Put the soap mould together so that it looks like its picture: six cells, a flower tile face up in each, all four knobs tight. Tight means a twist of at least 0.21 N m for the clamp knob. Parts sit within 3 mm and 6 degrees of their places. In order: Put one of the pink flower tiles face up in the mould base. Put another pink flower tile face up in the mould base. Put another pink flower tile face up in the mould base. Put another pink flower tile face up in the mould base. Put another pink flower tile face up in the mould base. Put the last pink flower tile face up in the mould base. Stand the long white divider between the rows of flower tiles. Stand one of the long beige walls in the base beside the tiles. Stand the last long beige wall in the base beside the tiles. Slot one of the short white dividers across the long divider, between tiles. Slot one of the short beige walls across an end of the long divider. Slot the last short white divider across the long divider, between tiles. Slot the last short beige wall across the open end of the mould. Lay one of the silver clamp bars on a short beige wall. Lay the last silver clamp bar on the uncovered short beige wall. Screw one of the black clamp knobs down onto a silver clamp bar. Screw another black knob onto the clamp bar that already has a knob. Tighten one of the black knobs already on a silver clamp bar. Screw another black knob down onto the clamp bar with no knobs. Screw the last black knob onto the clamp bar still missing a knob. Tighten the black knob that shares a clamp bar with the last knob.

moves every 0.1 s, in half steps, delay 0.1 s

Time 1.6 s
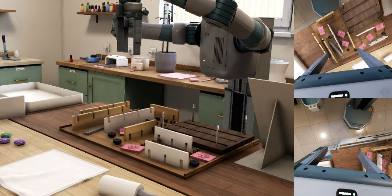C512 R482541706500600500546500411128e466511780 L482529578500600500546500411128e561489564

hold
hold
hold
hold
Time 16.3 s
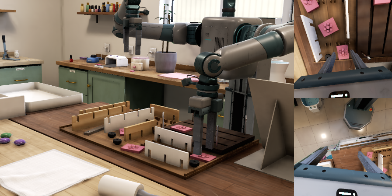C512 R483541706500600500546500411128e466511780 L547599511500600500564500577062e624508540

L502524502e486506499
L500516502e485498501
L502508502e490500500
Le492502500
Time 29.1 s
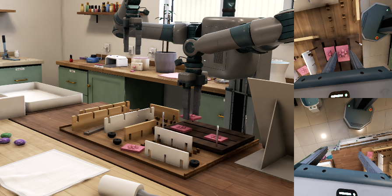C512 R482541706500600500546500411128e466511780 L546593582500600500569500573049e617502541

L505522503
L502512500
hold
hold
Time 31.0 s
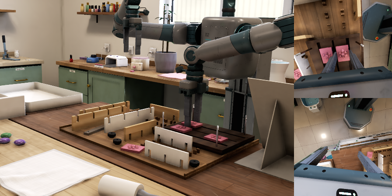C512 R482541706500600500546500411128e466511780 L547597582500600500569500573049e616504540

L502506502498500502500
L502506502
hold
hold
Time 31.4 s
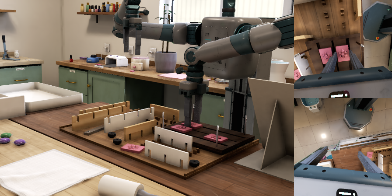C512 R482541706500600500546500411128e466511780 L547598582500600499569501573049e616505540

hold
L504500501
L504500501500498500500
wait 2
L502500500500500500500
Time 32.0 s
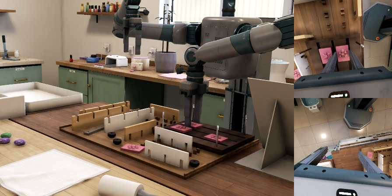C512 R482541706500600500546500411128e466511780 L547598582500600500568501573049e617505540

hold
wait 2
L502500500500500500514
L502500500500500500507
hold
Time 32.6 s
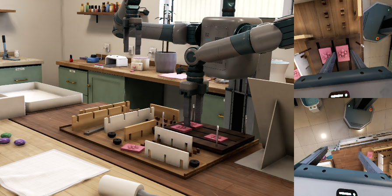C512 R482541706500600500546500411128e466511780 L547599582500600500568500573056e617505540

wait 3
L502490502e496490501
L502478502
L502458500
L500440498
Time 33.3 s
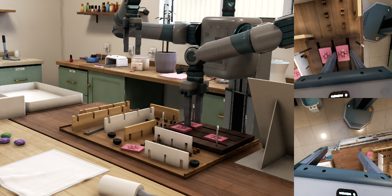C512 R482541706500600500546500411128e466511780 L547597582500600500568500573056e617503540

L493430484500506500500
L481432457500518500500
L466448423500536500500
L449466388500556500500e495488503
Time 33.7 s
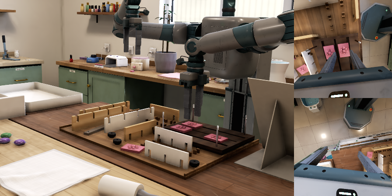C512 R483541706500600500546500411128e466511780 L545587578499600500572501570056e620500541

L439480368500576500500
L433488356498590500500
L434494354498598500500
L434500352498600500500
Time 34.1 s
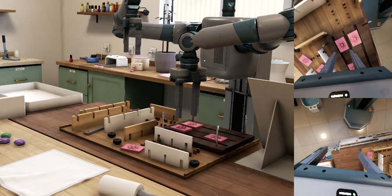C512 R482541706500600500546500411128e466511780 L537584561500600501591500542056e618499541

L434510352498598502500
L434522352498594502500e423518508
L438538363498582502500
L449554386496562501500
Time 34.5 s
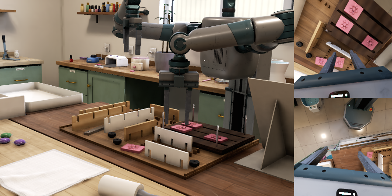C512 R482541706500600500546500411128e466511780 L525586534500600502599500484056e607502542

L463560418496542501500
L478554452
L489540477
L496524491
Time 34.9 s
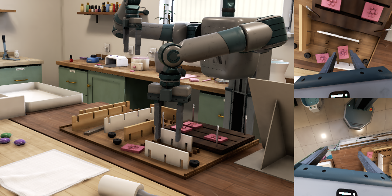C512 R482541706500600500546500411128e466511780 L519593522500600501593500462056e600507543

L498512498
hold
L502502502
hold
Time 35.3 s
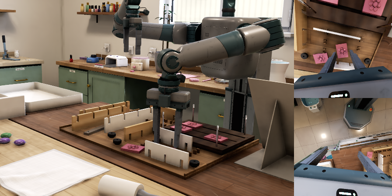C512 R483541706500600500546500411128e466511780 L518597520500600500592500461056e598508543

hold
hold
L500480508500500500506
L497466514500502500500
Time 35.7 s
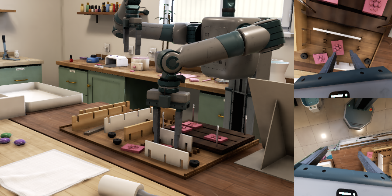C512 R482541706500600500546500411128e466511780 L518597521500600500592500461056e599508543

L490464526
L487476538500504500500
L485498540
L489516532
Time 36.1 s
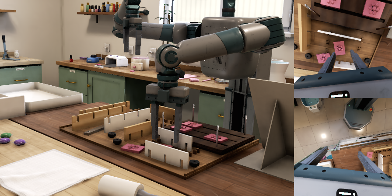C512 R483541706500600500546500411128e466511780 L517593524500600500592500460062e598506543

L493524521500502500500
L497522512
L501514506
L502508502
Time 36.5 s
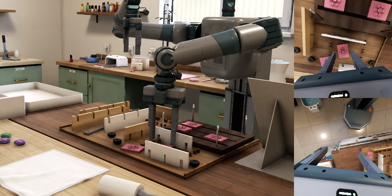C512 R482541706500600500546500411128e466511780 L515596528500600500591500459062e597508543

hold
L502500502
hold
L502498502
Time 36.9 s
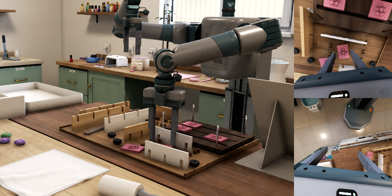C512 R482541706500600500546500411128e466511780 L515597528500600500591500459062e597508543

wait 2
L504506501
L504516501
L504526501
L502528502e487508503
L502524502
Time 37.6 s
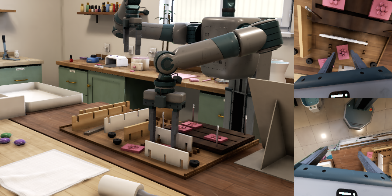C512 R482541706500600500546500411128e466511780 L516600527500600500591500459062e597510543

L502518502
hold
hold
hold
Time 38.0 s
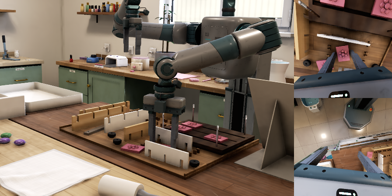C512 R482541706500600500546500411128e466511780 L516603528500600500591500459062e596510543

hold
L502498502500500500460
L502498502500500500460
L502498502500500500460
L502498502500500500490
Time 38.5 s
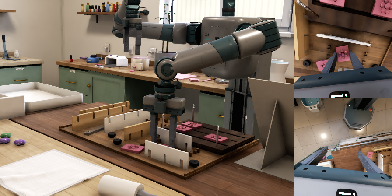C512 R482541706500600500546500411128e466511780 L516603528500600500591500459049e596510543

L502496502500500500490
L502496502500500500490
L502492502
L502482502
L502464502
L502444502
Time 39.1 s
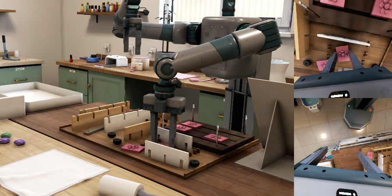C512 R482541706500600500546500411128e466511780 L516602528500600500591500459049e596509543

L507422504500498500500
L518404510500494500500
L542400522500482500500
L574408537500466500500
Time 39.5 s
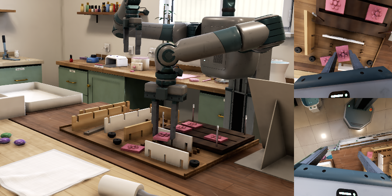C512 R482541706500600500546500411128e466511780 L517591528500600500592500461049e599506543

L605430552500444500500e609470487
L627452563502424500500e625482489
L642474570502410498500e635494493
L648490573502400498500
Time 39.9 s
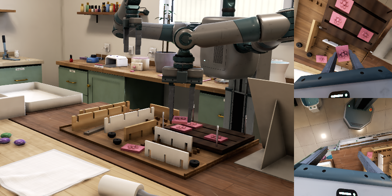C512 R483541706500600500546500411128e466511780 L533580536499600499599501490049e615500541

L652502574502398498500
L651514576502398498500
L644532573502406498500
L633552566502416498500
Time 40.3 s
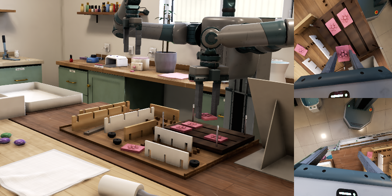C512 R483541706500600500546500411128e466511780 L559581548499600499587501549049e644506542

L609566555502436498500
L579572542502458498500
L547564527502478500500
L525552516500490500500
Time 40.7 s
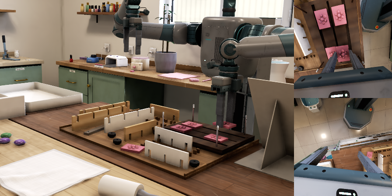C512 R483541706500600500546500411128e466511780 L573592555500600500570500572049e657513544

L513536507
L505522505
L502512502
hold
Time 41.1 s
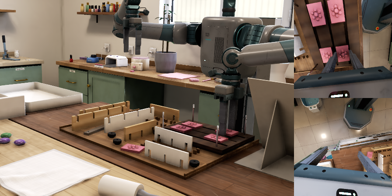C512 R482541706500600500546500411128e466511780 L575597556500600500569500573049e658514545

hold
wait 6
L502500502
L502502502
L503506503
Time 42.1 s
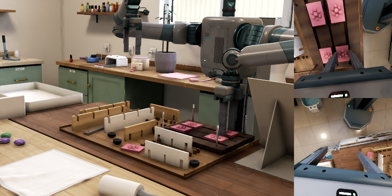C512 R482541706500600500546500411128e466511780 L574597556500600500569500573049e658514545

L502506502
hold
hold
hold
